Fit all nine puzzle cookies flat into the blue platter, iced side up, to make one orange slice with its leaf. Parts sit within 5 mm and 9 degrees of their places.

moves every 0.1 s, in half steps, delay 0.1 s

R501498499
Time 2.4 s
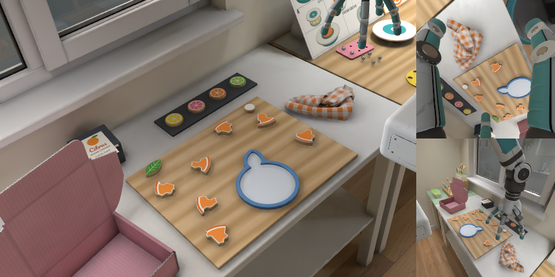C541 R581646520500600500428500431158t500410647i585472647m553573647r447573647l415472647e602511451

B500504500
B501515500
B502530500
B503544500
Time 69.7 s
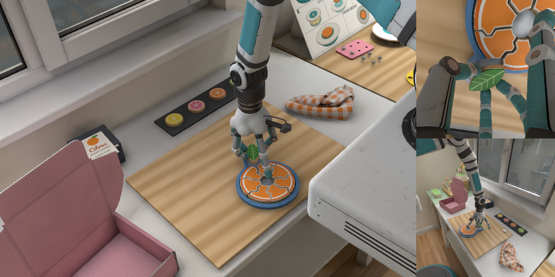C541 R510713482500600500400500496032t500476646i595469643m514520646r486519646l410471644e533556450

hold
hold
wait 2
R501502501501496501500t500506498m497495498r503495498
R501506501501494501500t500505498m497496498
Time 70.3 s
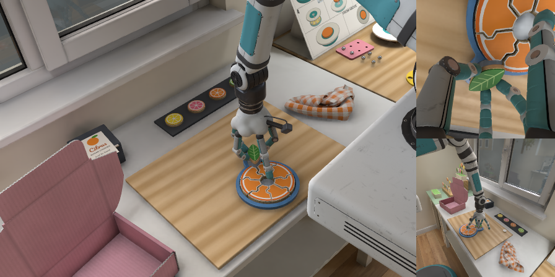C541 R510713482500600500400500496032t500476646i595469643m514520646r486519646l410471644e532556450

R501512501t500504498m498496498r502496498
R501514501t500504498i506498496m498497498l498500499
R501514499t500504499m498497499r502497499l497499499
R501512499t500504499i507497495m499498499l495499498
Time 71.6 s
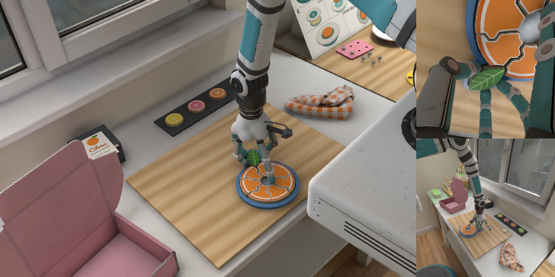C541 R510717483500600500400500494035t500474647i600467639m515521646r485521647l404469642e532560451

Rt500499500i498501502m501501500r499501500
Rt500497500i500500501m502503500r498502500
R503496500t500493500i505498497m504505500r496506500l494498496
R503490500t500491500i506498496m506508500r494508500l489497492
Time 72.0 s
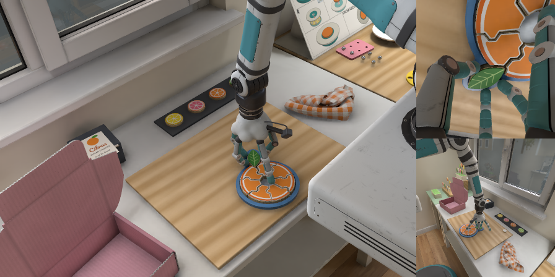C541 R510717483500600500400500494041t500471647i600467640m517524646r484523647l403468642e532560451

R501480499t500490500i510497492m506509501r493509500l489496492
R503472500i509497493m504506501r495506500l489497491
R503470508i508498493m502503500l492497494
R503474517
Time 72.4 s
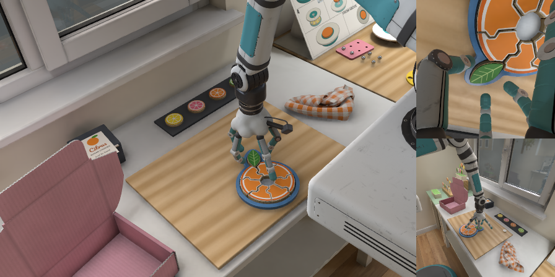C541 R510713483500600500400500494060t500462647i609464632m522531647r478531647l392465633e532557450

R500482514i503499497l497499497
Ri503499497
hold
hold
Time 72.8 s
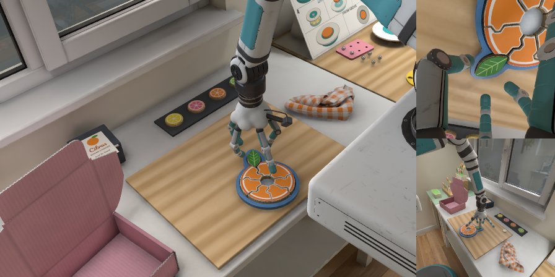C541 R510710485500600500400500494062t500461647i611464631m523531647r477531647l388463629e534555450

Ri503499497
hold
hold
R503500497
hold
R501498499
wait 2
Rt500493502m505506502r496506502
Rt500478504m514519504r486519504
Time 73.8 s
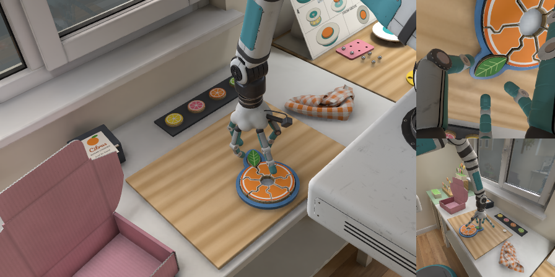C541 R510710485500600500400500494062t500461647i611464631m523532647r477531647l388463629e534555450

Rt500461502m524533502r478531502
Rt500458498m524534499r477532499
Rm518525496r482526496
Rt500485496
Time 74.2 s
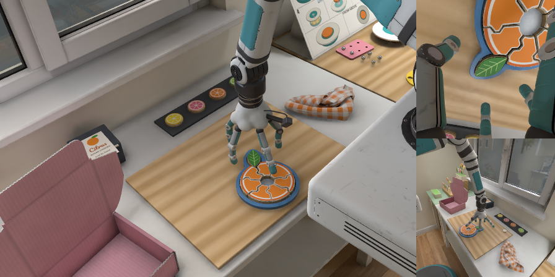C541 R510710485500600500400500494143t500419649i611464631m547565650r454563650l388463629e534555450

hold
hold
hold
R502498507500506500500t500505500i502499498m500499499r501499499
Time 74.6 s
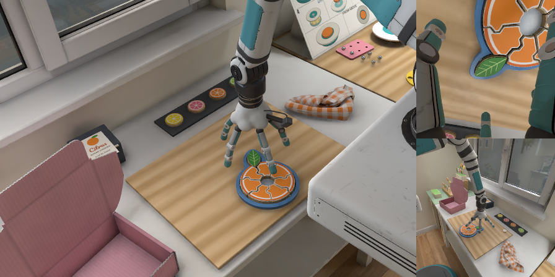C541 R510710485500600500400500494158t500410646i611464631m552573647r448573647l388463629e534555450

R503498517500516500500t500511500m497496499r503496499
R502500532499528501500t500513500m495493499r504493499
R503502547499540501500t500510500i501500499m494492500r505492500
R503502561500552500500t500507500m494492500r506492500
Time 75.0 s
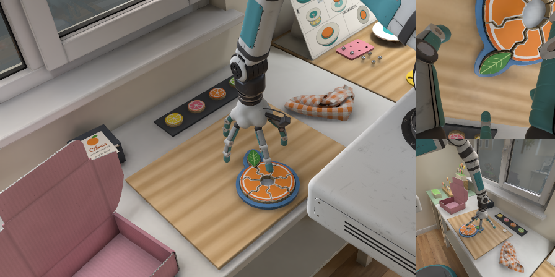C541 R510710490500600500400500510146t500422647i613463629m548567646r451567647l388463629e535557453

R503502569500558500500t500505500m494492500r506491500
R505504571500560500500t500504500m494491500r507491500
R505504571500560500500t500504500m493491500r507491500
R504504572501558499500t500505500m493490500r507491500
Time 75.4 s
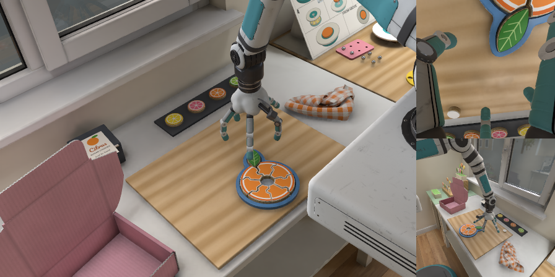C541 R510712505500600499414500551125t500429647i611464631m541557646r459557647l388463629e538564457

R502504571501558499500t500506500m493490500r507490500
R503506569500558500500t500507500m493490500r507490500
R503506569501558501500t500508500m493490500r507490500
R502506571501558501500t500508500m493490500r507490500
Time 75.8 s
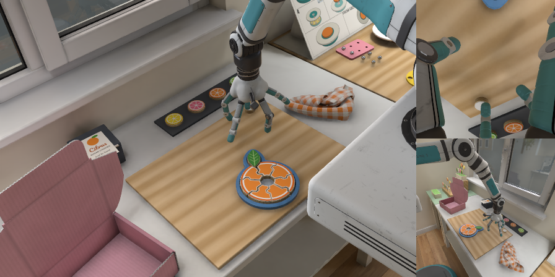C541 R511713521500600499444501583102t500436647i611464631m533546646r467546647l388463629e541575462

R503506569500558500500t500508500m493490499r507490499
R503508564500552500500t500508500m493490495r507490495
R502506554503544500500t500509500m493491491r507490491
R503504538503530500500t500510500m494491489r507491488
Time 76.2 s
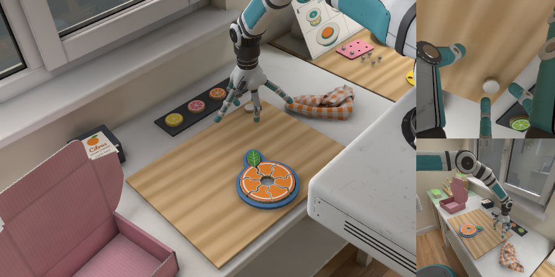C541 R511715536500600499482501598075t500446647i611464631m524533644r476534644l388463629e543588464

R502500521501518501500t500511497m497497494r502497494
Rt500512493m498497495r502497495
R501498501500502500500t500511489r501499497
Rt500510490m500500499r500500499
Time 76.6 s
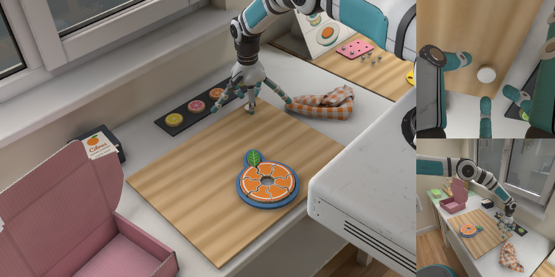C541 R511715540499600499494500600055t500460642i611464631m520527635r480527635l388463629e544592465

Rt500505499i500500499m498497498r502498498l501500502
Rt500498501i501499498m500500499r500500499l499500500
R500500497t500500498i502499498m499498499r501498499
R500510497t500505495m497496500r503496500
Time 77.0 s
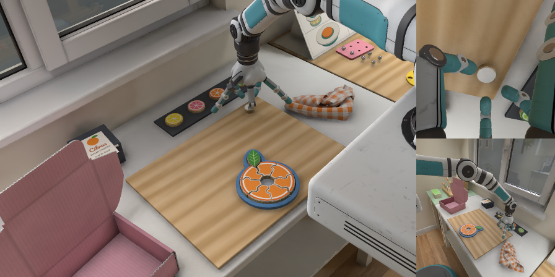C541 R511716540500600499494501600049t500465638i609465633m519525633r482526632l387463629e544592465

R501520499t500509496m495493500r505493500
R501524499t500511498m494491500r506491500
R501522499t500509499m497496500r503496500
R501514499t500506500m497496500r503496500
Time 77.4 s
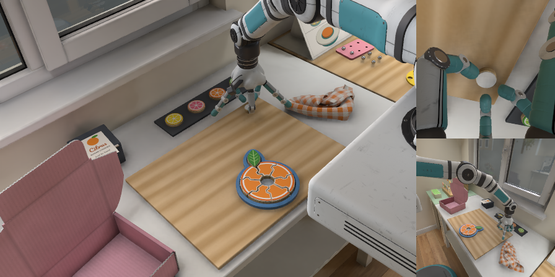C541 R511720540500600499494501600031t500475633i612463630m514519633r486519633l387464630e544598464

R500504500t500502499m499499499r501499499l500499500
Rt500503498i498501502m498497498r502497498l502500502
Rt500505496i495502505m497496497r503496497l506502505
Ri492503507l507503506
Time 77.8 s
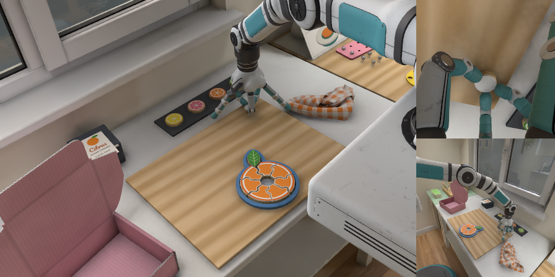C541 R511721540500600499494501600027t500479632i611464631m513517633r487517632l388463630e544599464

Ri492502506l508503507
R501494499i493502505l505502504
R501486499i494502504
R501474499i494502504l502500501
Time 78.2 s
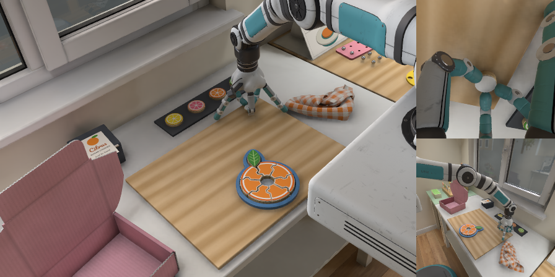C541 R511721540500600499494501600027t500479632i602467638m513517633r487517632l399467639e544598464

R501466496i494502504
R502468483i494502504l501500501
R505476463l503501502
R505484436500502500500
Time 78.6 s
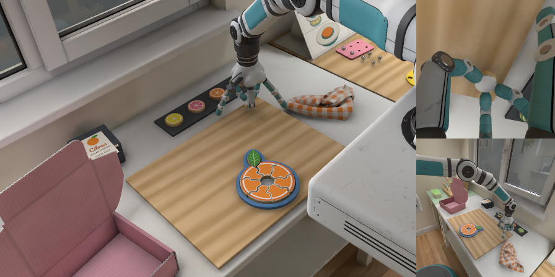C541 R511715538500600500494500600027t500479632i596469642m513517633r487517632l400467640e544587464

R507486411500504500500l502501501
R509488388500504500500
R510490372500504500500l501501501
R511494362l503501501
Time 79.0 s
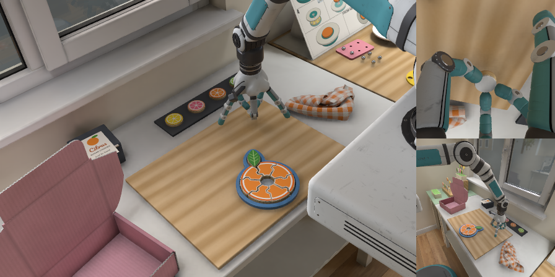C541 R513713518499600500496500600027t500479632i594469643m513517633r487517632l403468642e541568460

R513494355
R513496352l501500500
R513498352l503501501
R513500361499498499500l504501502
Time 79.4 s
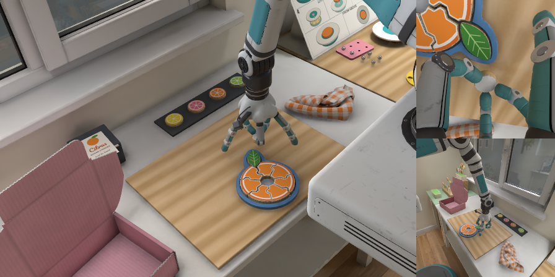C541 R515712487499600501497499600027t500479632i594469643m513517633r487517632l406469643e536554451

R512502377499496499500
R510506408497496500500
R507510440497496500500
R505510469
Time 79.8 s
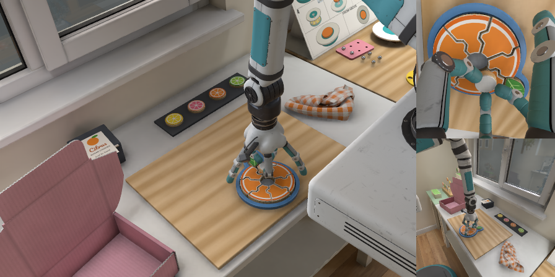C541 R517713463500600500494500600027t500479632i594469643m513517633r487517632l410470645e530551446

hold
hold
hold
hold
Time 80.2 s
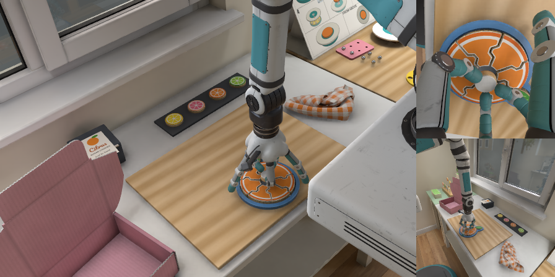C541 R517714461500600499494501600027t500479632i594469643m513517633r487517632l410471645e530551445

hold
R501498501
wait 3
R501502501t500504498r502496498l501501500
R501508501m498497498
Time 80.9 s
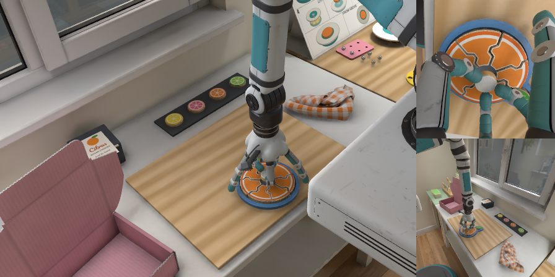C541 R517714461500600499494501600027t500479632i594469643m513517633r487517632l410471645e530552446

R501514499t500503498r502497498l499500500
R501518499t500503498i501500499l497499499
R503516500i502499498r501498498l496499498
R503512500m499498499l496499498
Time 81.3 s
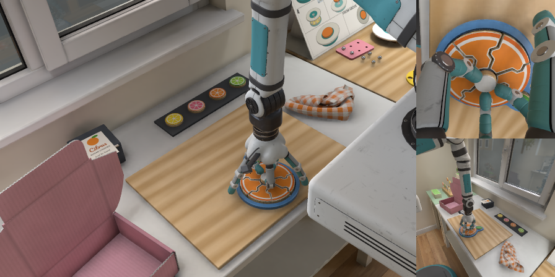C541 R517718461500600499494501600026t500479633i594469643m513517633r487517633l409471644e529555447

Rl496498498
R501502499t500502499i502500499r501498499l496498498
Ri502500499l497499498
Rl498499498
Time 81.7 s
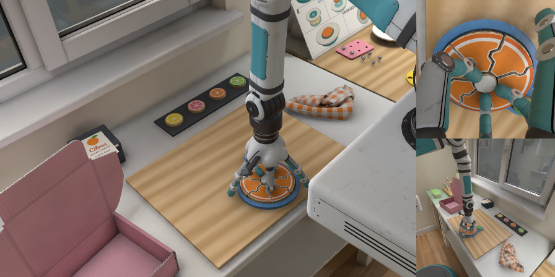C541 R517719461500600499494501600027t500479633i596469641m513517633r487517632l404469642e528556447

Rm499499499l499500499
Rt500501500r500499500l500500501
Rt500499500i499500500m500501500r500501500l501500501
R504500498m501501500
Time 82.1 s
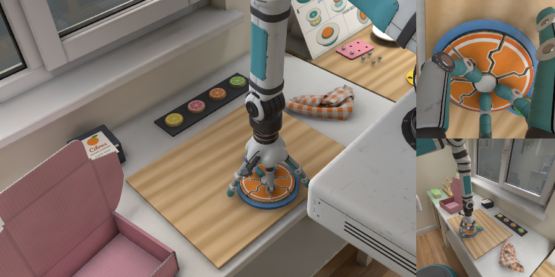C541 R517719461500600499494501600027t500478633i597469641m513517632r487517632l402468641e528556447

Rr499502500
R503498500t500496500i506498496m503503500r498503500l494498496
Rt500493500i511496493m504506500r496506500l489497492
R501494499t500491500i513496491m506508500r494508501l488496491
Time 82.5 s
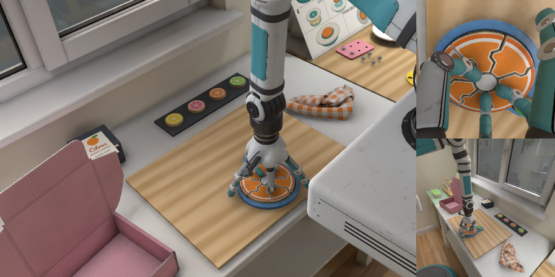C541 R517719461500600499494501600032t500476633i599468640m514519632r486519632l401468640e528556447

R501490499t500490505i510497492m506509505r493509506l489497491
R501480499t500489508i507498494m507510509r493509509
R503472500t500489511m506509511r493510512l495498496
R506464497t500489509m505508508r493510509
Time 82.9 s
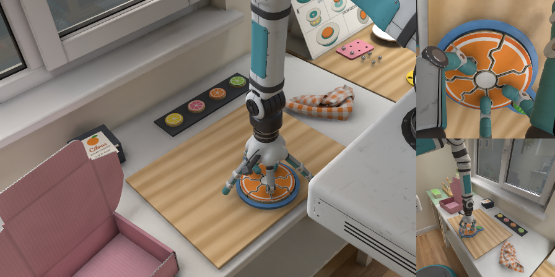C541 R517717461500600499494501600054t500465637i610464631m521528637r479528638l390465632e529554446

R508454494t500492505m505508506r495507505
R511434488t500495502
R516416483i501500499
R518410478
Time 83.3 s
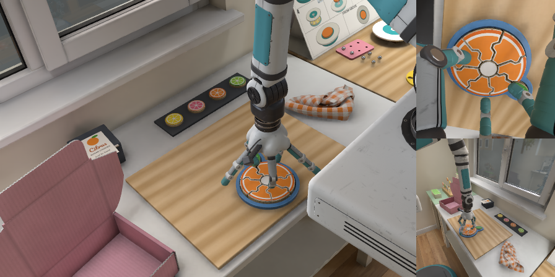C541 R518704459500600500494500600078t500453646i612464630m527538646r472538646l387463629e534540440

R518418481t500499500
R514446485500500500500
R508472491
R504490496
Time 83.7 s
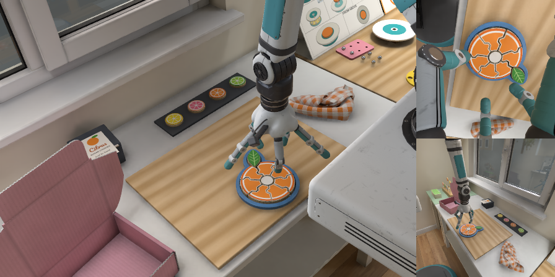C541 R521690455500600500494500600079t500452646i613464629m528539647r472538646l388463629e540529433

hold
hold
hold
hold
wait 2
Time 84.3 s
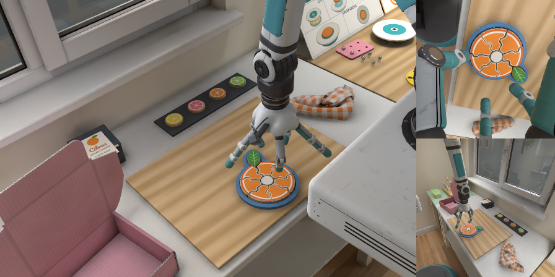C541 R521689455500600500494500600079t500452646i613464629m528539647r472538646l388463629e540529433

hold
hold
R504498498
hold
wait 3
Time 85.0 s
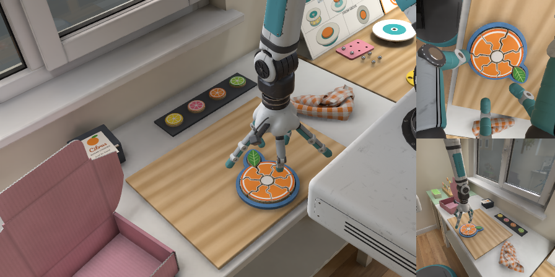C541 R522689455500600500494500600079t500452646i613464629m528539647r472538646l388463629e540529433

hold
hold
hold
hold
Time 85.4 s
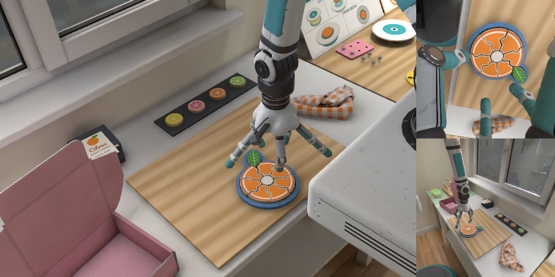C541 R522689455500600500494500600079t500452646i613464629m528539647r472538646l388463629e540529433

hold
hold
hold
hold
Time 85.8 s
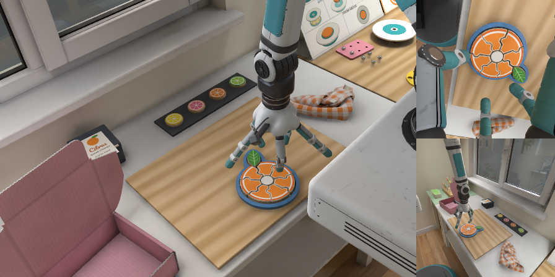C541 R522689455500600500494500600079t500452646i613464629m528539647r472538646l388463629e540529433

done
